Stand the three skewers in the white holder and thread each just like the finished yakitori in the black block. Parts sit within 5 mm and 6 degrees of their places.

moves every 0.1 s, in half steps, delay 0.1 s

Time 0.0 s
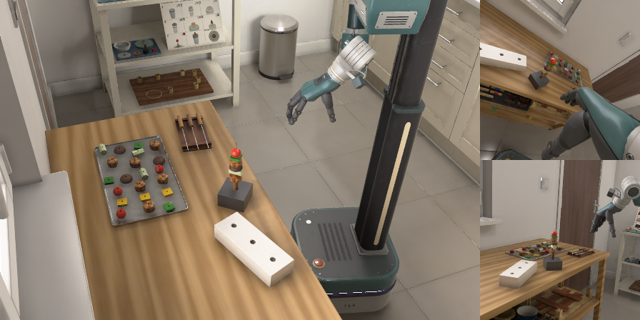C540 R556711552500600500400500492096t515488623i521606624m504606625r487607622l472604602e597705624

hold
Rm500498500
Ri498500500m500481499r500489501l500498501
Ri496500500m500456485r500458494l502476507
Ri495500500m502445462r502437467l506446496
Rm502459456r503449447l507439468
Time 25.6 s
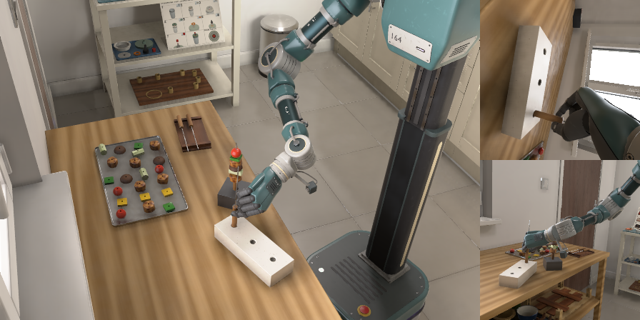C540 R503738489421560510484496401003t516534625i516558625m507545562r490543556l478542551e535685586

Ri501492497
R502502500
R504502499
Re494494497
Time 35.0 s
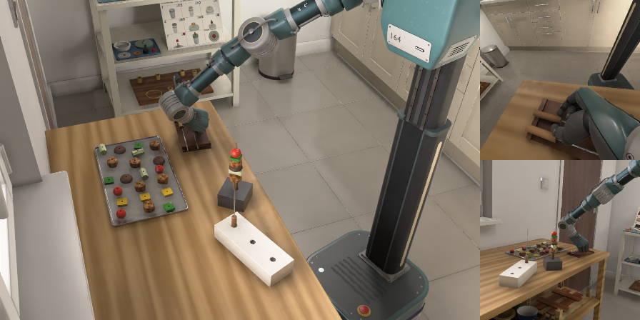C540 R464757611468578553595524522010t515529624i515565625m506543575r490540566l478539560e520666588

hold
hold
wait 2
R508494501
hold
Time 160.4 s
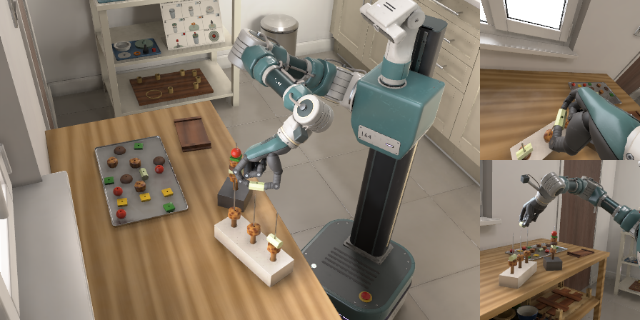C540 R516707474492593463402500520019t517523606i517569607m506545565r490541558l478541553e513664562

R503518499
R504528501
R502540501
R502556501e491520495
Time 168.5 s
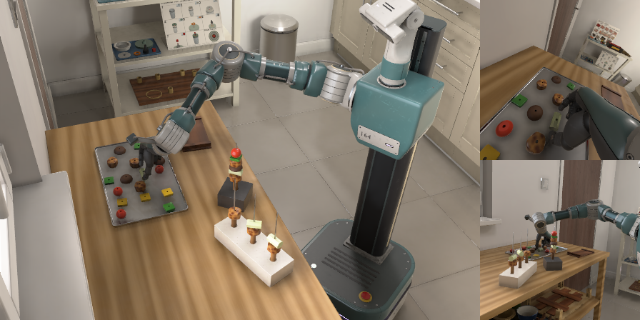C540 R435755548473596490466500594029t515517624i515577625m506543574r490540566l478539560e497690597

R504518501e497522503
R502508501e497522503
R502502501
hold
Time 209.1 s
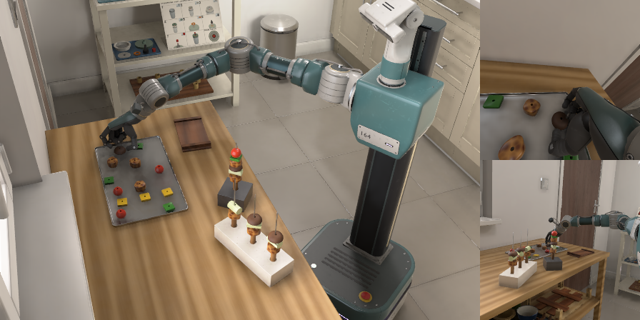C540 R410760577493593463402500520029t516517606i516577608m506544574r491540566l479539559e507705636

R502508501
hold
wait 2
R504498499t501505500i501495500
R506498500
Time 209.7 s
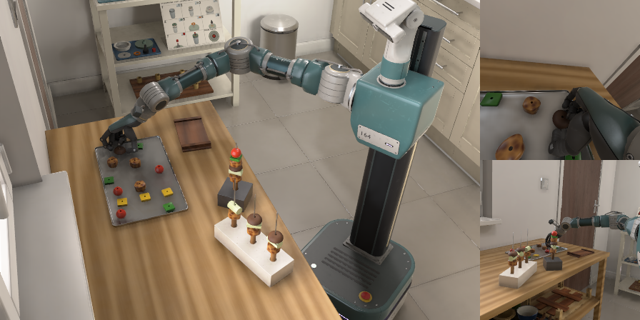C540 R410762577492593463402500520029t516517606i516577608m506544574r491540566l479539559e507705636

Ri500495500
Rt500502500i500495500
Ri500495500
Rt500501500i501495500
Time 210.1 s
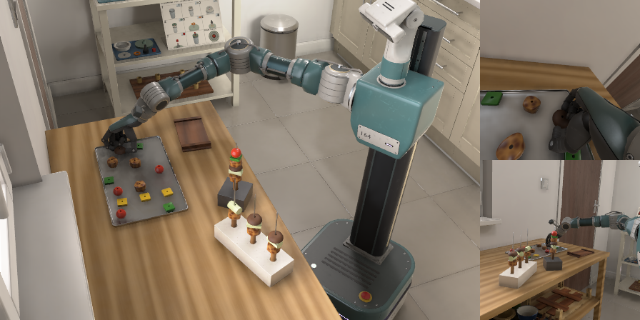C540 R410762577492593463402500520021t517522607i517571608m506544574r491540566l479539559e507705636

Rt500499500i500499500
Rt500502499i500498499m500500499r499501499l500500499
Rm500500497r500500497l500500497
R503496499t500504499i500497499r500500497
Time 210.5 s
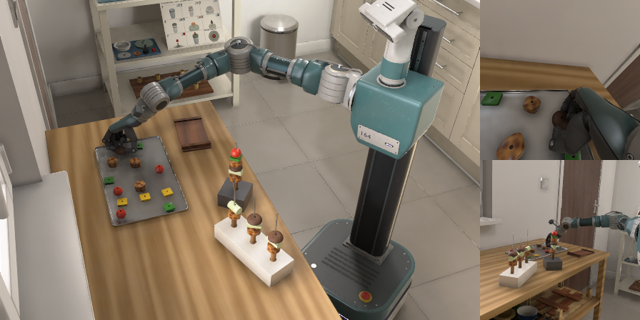C540 R410762577492593463402500520019t517522606i517568608m506544573r490540565l479539559e507705636

R503490499m500500497r500500497
R503482499i500496499m500500497r500500497l501501498
R511468493i501496499m500500497l501501498
R520458484500496500500m500500497r500501498l500501498
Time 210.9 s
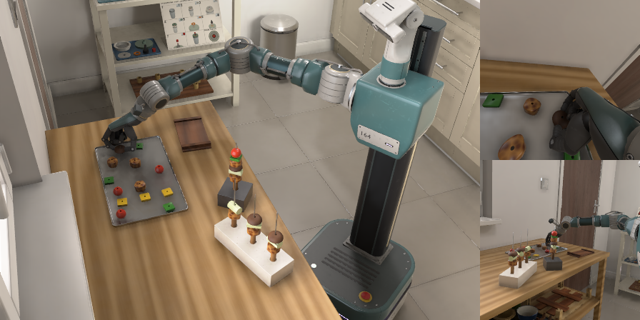C540 R410760577492593463402500520017t517524606i517568608m506544569r490540561l479540555e507705636

R539450467500492500500m500500497r500501498l500501498
R554450453500490500500t500503499
R569452439500486500500
R576454431500484500500r499501499
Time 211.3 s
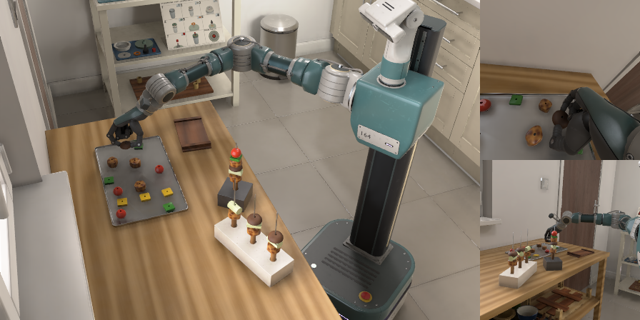C540 R418750569494593463401500515017t517524607i517568608m506544566r490541559l479541553e508705639

R579456427500484500500
R579456427500484500500
R581456428500484500500
R581456428498482499500
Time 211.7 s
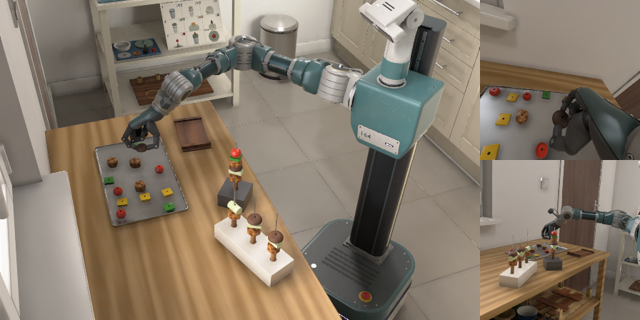C540 R435742554498593463400499503017t517524607i517568608m506544566r490542559l479541553e509704639

R579456427498482499500
R579456427500484500500
R579458427501484498500e486480472
R581458428501484498500e485476470
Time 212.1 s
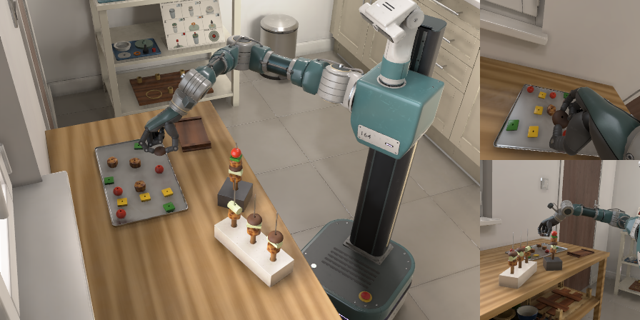C540 R451733540502593463400499491017t517525607i517568608m506544566r490542559l479541553e507703636

R581456428498484499500e484476465
R581456428500482500500
R579456427500482500500
R579456427500484500500
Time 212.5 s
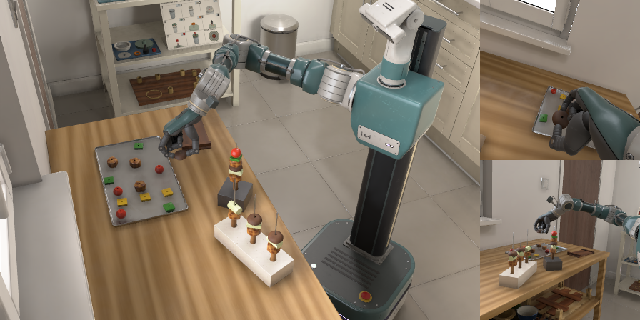C540 R468724525507593464402500479017t517525607i517568608m506544566r490542559l479541553e503698629

R581456428498484499500
R580456425498484499500e486464441
R581456428500484500500e489460439
R579456427500484500500e492460436
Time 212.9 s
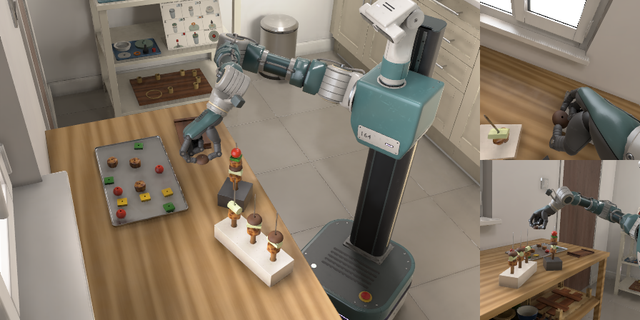C540 R484715510512593464405500468017t517525607i517568608m506544566r490542559l479541553e500692617

R575460434500484500500
R564464441500486500500
R548474457500490500500
R532484473498494499500
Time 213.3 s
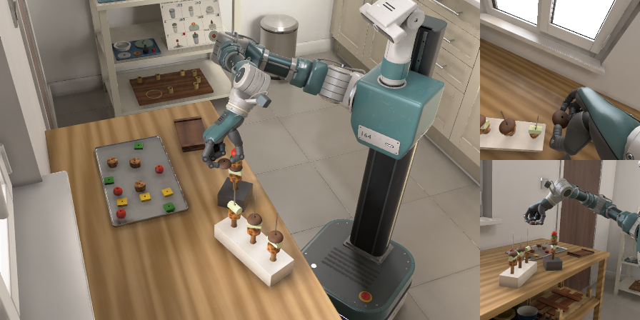C540 R498708497515593466409500458017t517525607i517568608m506544566r490542559l479541553e499684604

R516492489
hold
hold
hold
hold
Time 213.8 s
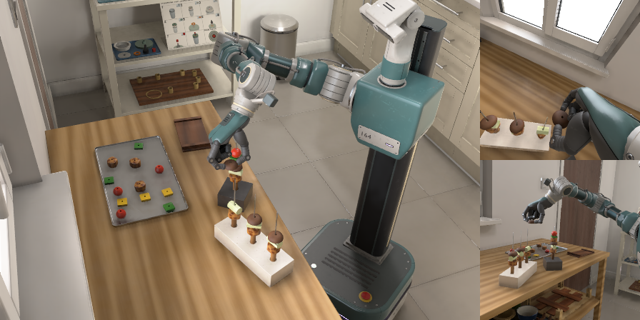C540 R501706494516593466410500457017t517525607i517568608m506544566r490542559l479541553e499682600

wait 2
R506498494
R511498487
R514500477
R515502473
R515504475
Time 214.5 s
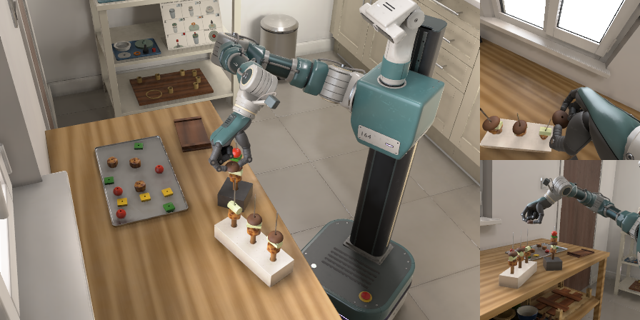C540 R502706492516593466410500457017t517525607i517568608m506544566r490542559l479541553e499682597

R512508483
R507512492
R503516497e499502502
R503522499500498500500t501502499i500495498
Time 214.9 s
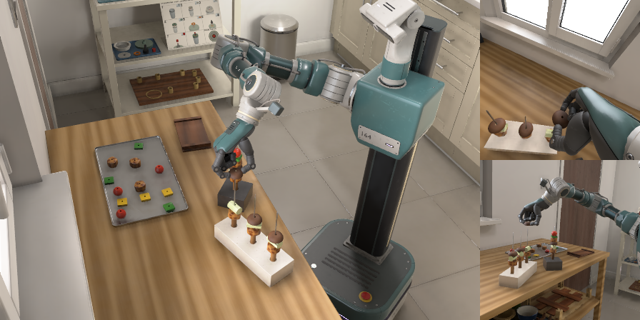C540 R504708488516593466410500457017t517525607i517568608m506544566r490542559l479541553e499682593

R504528501
R504542501
R504556501
R504566501
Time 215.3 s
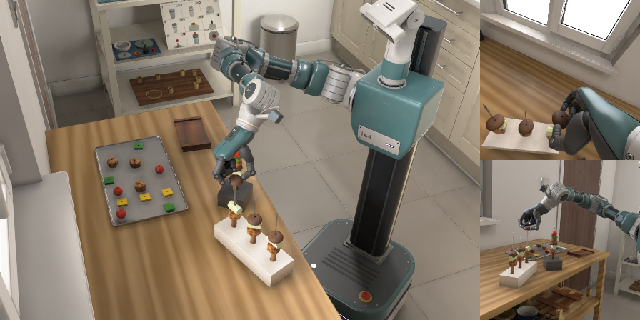C540 R504714488516593466410500456017t518524607i517568608m506544566r490542559l479541553e498684594

R502568501e494524504
R504558501
R504546501
R504530501
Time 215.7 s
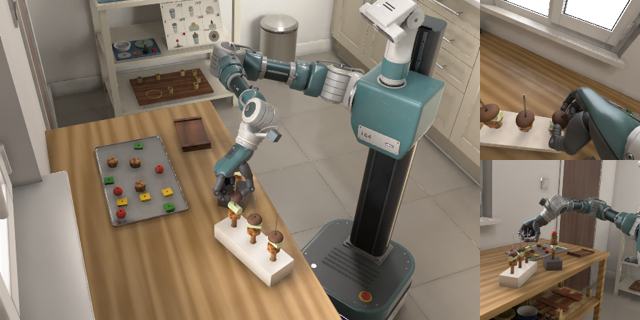C540 R504728488516593466410500456017t518524607i517568608m506544566r490542559l479541553e497688595

R502516501
hold
hold
hold
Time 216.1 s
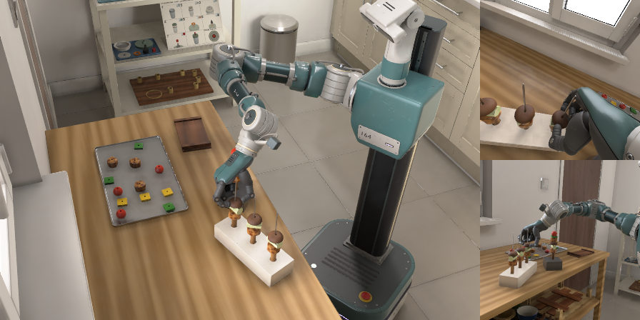C540 R504732488516593466410500456017t518524607i517568608m506544566r490542559l479541553e497690595

R503500499t499501499i500498499
Rt501500500i500499500
Rt500499500i500501500
Rt500498500i500502500
Rt499497500i500503500
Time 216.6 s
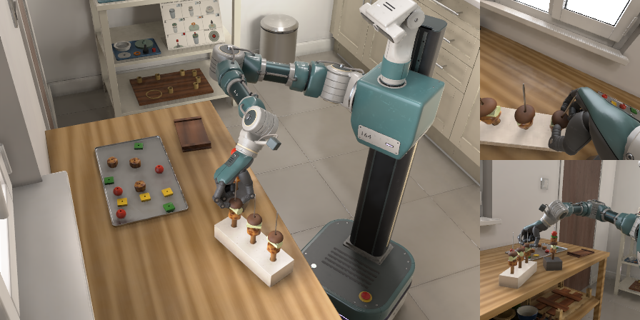C540 R504732488516593466410500456018t518524607i517569608m506544566r490542559l479541553e497690595

R504496501t499497500
R504486501t499495500i499506500m500500504r500500502l500499502
R502470501t499496500m500500506r500500503l500498503
R502444501m500500506r500500504l500499502
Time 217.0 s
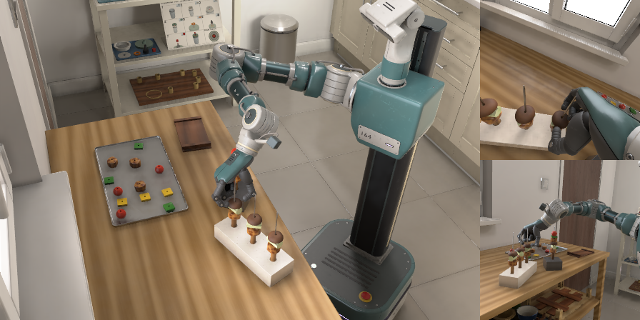C540 R504731488516593466410500456025t517519607i517574608m506544568r490541560l478541554e497690595

R500424500m500500504r500500503l500500502e507468504
R493422508m500500503
R480438521497500501500r500500502l501500502
R463474540496500501500r500500502
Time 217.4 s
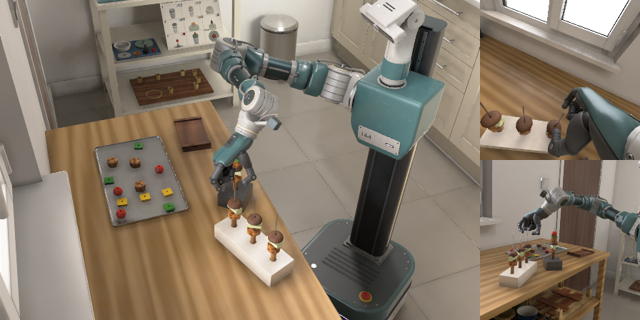C540 R503717489516593466410500456028t517517607i516576608m506544574r490541563l478540557e498685595

R450508555496502501500l500500502
R438536566496502501500r500499501
R433548568493502502500r500499501l500500501
R425552566496506501500
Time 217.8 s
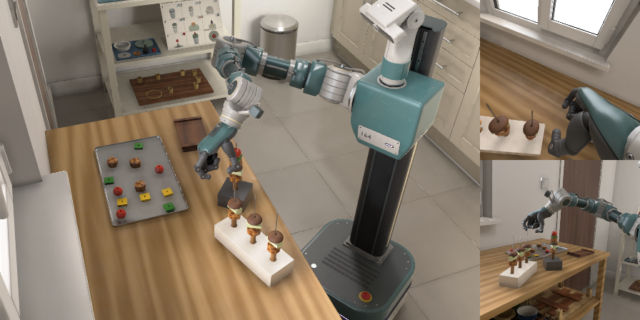C540 R491719500515591462410497457028t517517607i516576608m506544574r490541565l478540559e498690608

R422550563497510501500e514532564
R418546557502516501500l501499501e513520549
R415544554502518501500
R413544551504520499500
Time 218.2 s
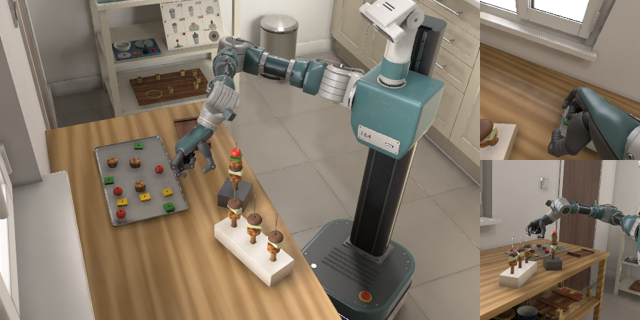C540 R474729513512591460406497465028t517517607i516576608m506544574r490540566l479539560e501697622

R413546553504522499500
R413544551504522499500
R413544551504520499500
R414544549504520499500
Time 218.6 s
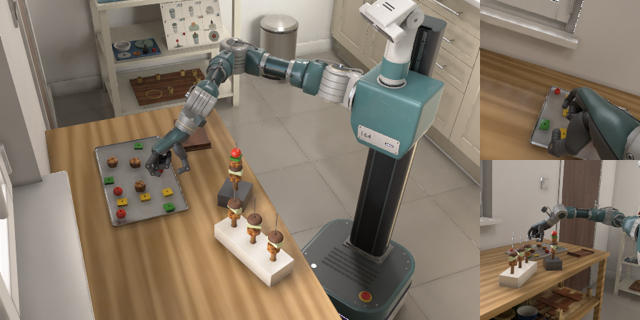C540 R455739523507592461402499479028t517517607i516576608m506544574r490540566l479539560e502700626

R418544549504520499500
R432542539502516501500e499500496
R450538530502512501500
R473528518502508501500
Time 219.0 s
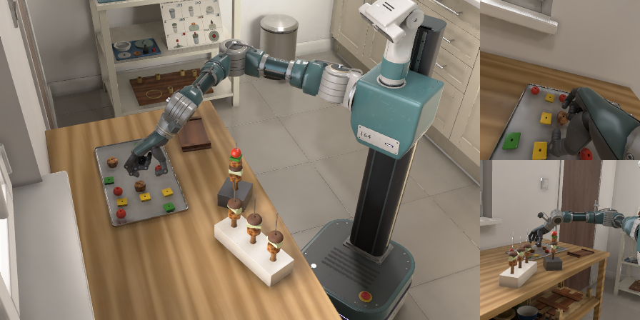C540 R439749532503593462400500491028t517517607i516576608m506544574r490540566l479539560e502702626

R489520509
R499508502
hold
hold
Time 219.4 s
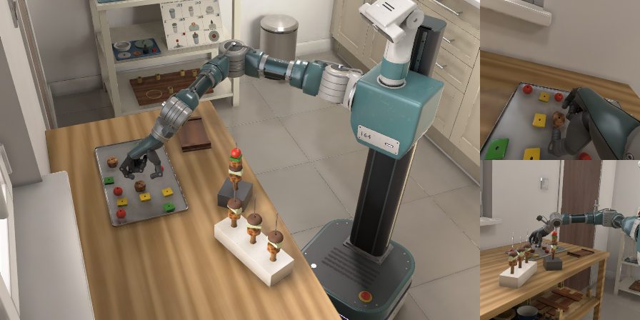C540 R436752534503593463400500494028t517517607i516576608m506544574r490540566l479539560e501702625

hold
R498504499t500502500i500499500
R494510500
R492520499t500501500
R492528499
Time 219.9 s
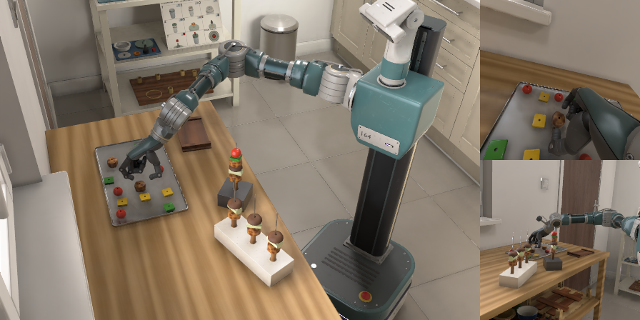C540 R435753534502593463400500494026t517518607i516575608m506544574r490540566l479539560e501702624

R496528501
R499524502
R502516501
R503510499
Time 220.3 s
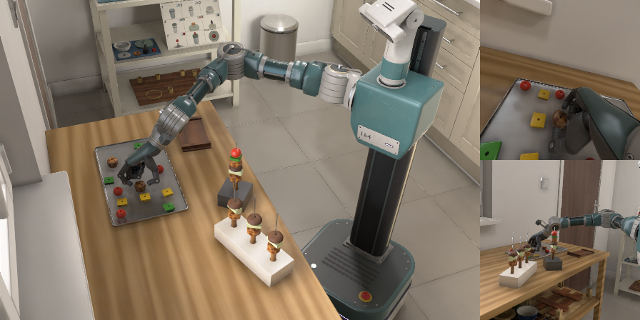C540 R433759534502593463400500494026t516519607i516575608m506544574r490540566l479539560e501704623

hold
hold
hold
R504498501t500502500i500497500
Rt501505500i501495500
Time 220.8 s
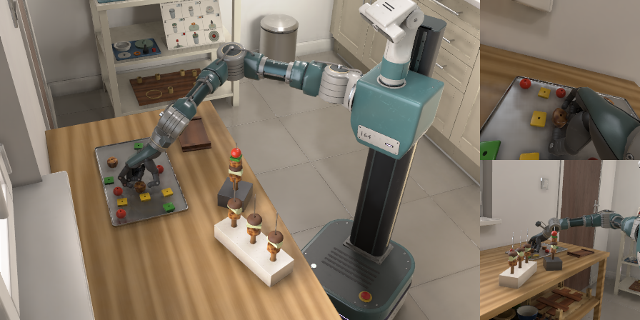C540 R433761534502593463400500494026t516519607i516575608m506544574r490540566l479539560e500704623

R504498501i501495500
Rt500503500i501495500
Ri501495500
Rt500501500i501495500
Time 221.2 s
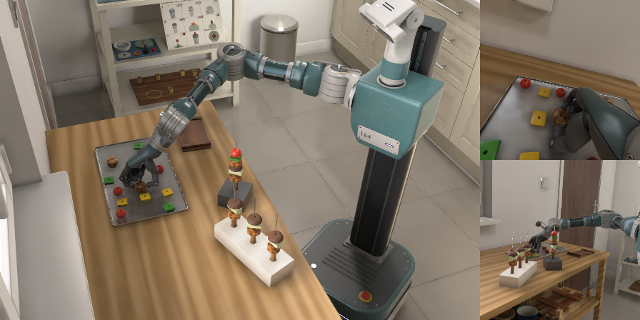C540 R433761534502593463400500494019t517523607i517570608m506544574r490540566l479539560e501704623

Rt500500499i500499499l500500499
Rt500502498i500498498m500500497r500500497l500500498
Rl501500497
R504496499t500504499i500496499m500500497r500500497
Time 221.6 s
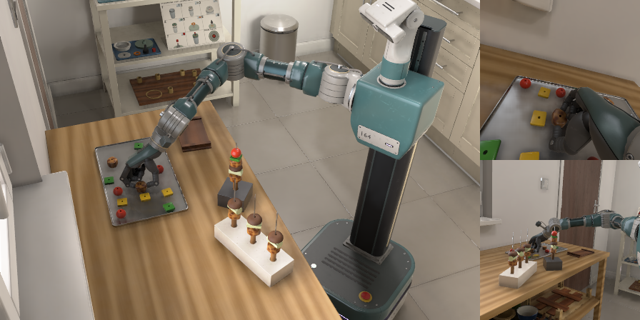C540 R433761534502593463400500494018t517523606i518568608m506544573r490540565l479539559e501704623

R502490501m500500497r500500497l501501497
R503480499m500500497
R510464495m500500497r500500497l500500498
R522450486499502502500m500500497r500501498l500501498
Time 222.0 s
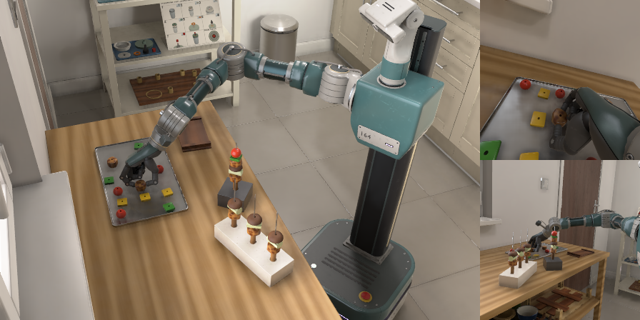C540 R433759534502593463400500494016t517525606i517568608m506544569r490540561l479540555e501704623

R541440473499504502500
R558436460498506499500
R572434448498506499500m500500499r500501499
R578434444500506500500e493476477
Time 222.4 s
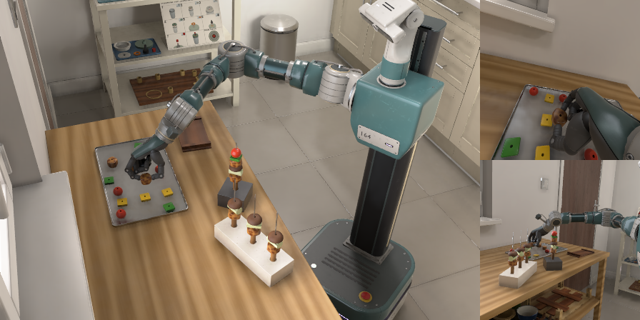C540 R440748529501593462400500496016t517525606i517568608m506544566r490541559l479541554e501702623

R582434443500506500500e491472465
R582434443500506500500e491470459
R582434443500506500500e491470453
R583434441500506500500e491470446
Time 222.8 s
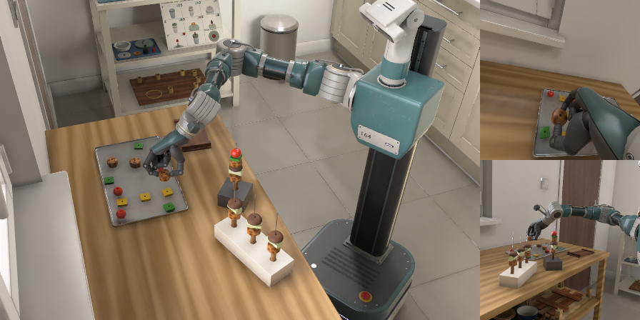C540 R457735517500593462400500501016t517525606i517568608m506544566r490542559l479541553e499696616

R585434442498506499500e493464439
R585436442498506499500e496460435
R582434443500506500500e499460432
R582436443500506500500e505458423
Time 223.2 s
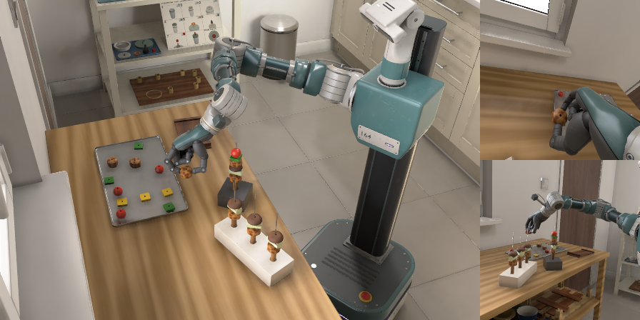C540 R474722505498592462400500505016t517525606i517568608m506544566r490542559l479541553e498689604

R582436443500506500500e511452423
R582436443498506499500
R585436442498506499500
R585440442500506500500
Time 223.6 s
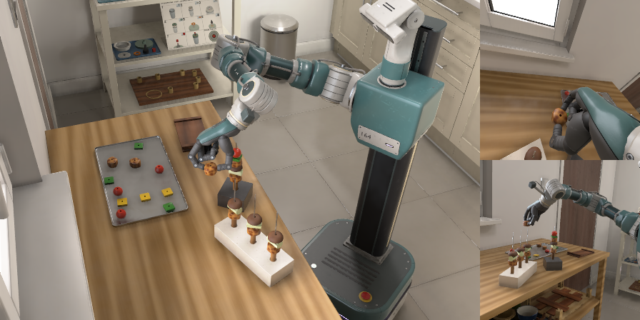C540 R490709494497592462400501510016t517525606i517568608m506544566r490542559l479541553e500679589

R587454443500506500500e532456416
R589472441500506500500e536462417
R594494441500506500500e544460418
R594510439500506500500e550462420
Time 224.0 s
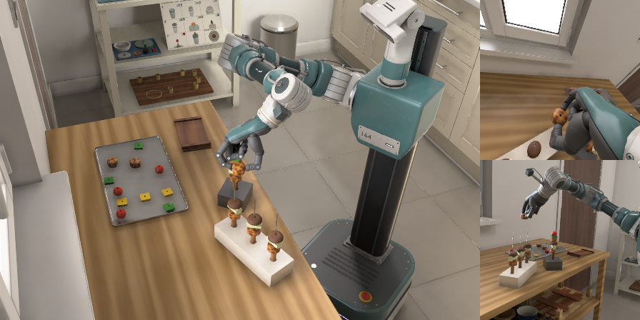C540 R508699482495592462401501514016t517525606i517568608m506544566r490542559l479541553e506670571

R590518444499506502500e556462426
R580520451499506502500e556468434
R560516465e542482451
R539510477500502500500
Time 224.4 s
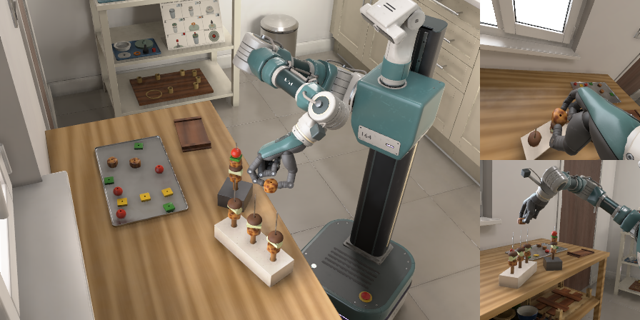C540 R526702470493593463402500519016t517525606i517568608m506544566r490542559l479541553e517662556

R518504491
R508500496
hold
hold
